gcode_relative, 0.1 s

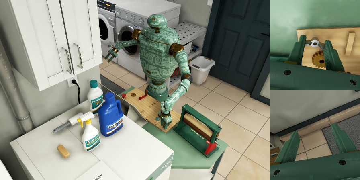R 240 -531 875, 74 -16 -65, -21 -98 1, 62. L 540 502 841, 0 0 -100, -27 -96 0, 35. Base. Camera 1540 1156 2098, -57 -55 -61, -70 71 1

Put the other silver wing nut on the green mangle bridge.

T2 G91 G1 X6.9 Y0.8 Z18.2 A0.0 B-0.1 C2.8 S0.0
